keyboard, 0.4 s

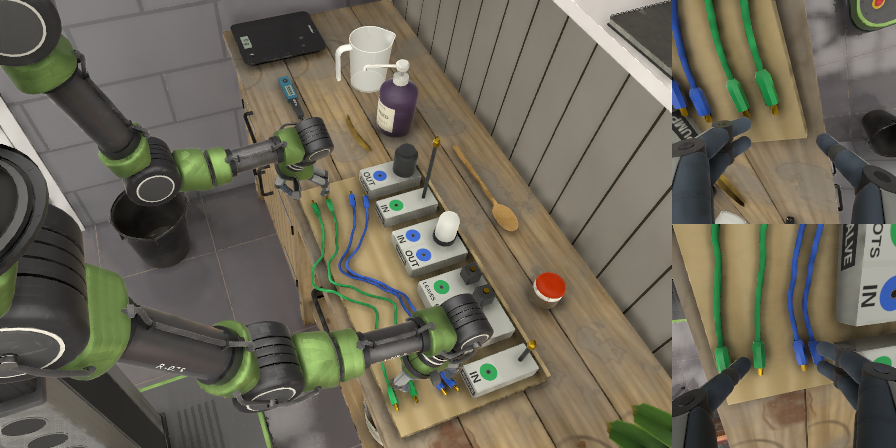R 196 1037 370, 16 98 6, 92 -18 35, 72, tips 0 -45 146, 12 43 147, -12 43 147. L -59 1050 861, 20 96 20, -98 20 3, 71, tips 0 45 145, 12 -43 146, -12 -43 146. Base. Camera 1099, 1 81 58, 100 -2 0

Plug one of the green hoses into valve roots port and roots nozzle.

R> a6 f3 k1 e1 x27 thumb 0 15 -17 index 0 -15 -16 middle 0 -15 -16 L> d14 s6 k2 q4 x27 thumb 0 -15 -16 index 0 16 -16 middle 0 16 -16
